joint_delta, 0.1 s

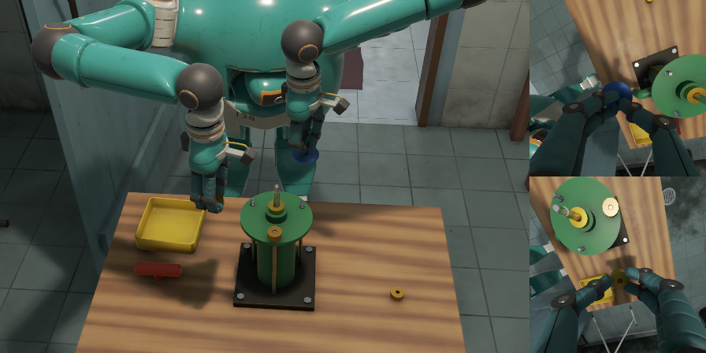R joints 129 56 -80 89 -69 93 -97, 527 -95 259, -3 5 -100, 93 -36 -5, 15, tips 0 -15 144, 12 17 146, -12 16 145. L joints 153 57 -103 114 -53 79 48, 387 70 258, -9 6 -99, 86 -49 -11, 0, tips 0 8 145, 12 -7 146, -12 -7 146. Torso joints 374. Base. Camera 1347 -26 1049, -74 1 -67, 3 100 -1

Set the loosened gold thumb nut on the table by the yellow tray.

R476536453501483474700485t500526486i500476489m500480491 L488418539510499459607500t500495498i500504498m500504499 B500500500
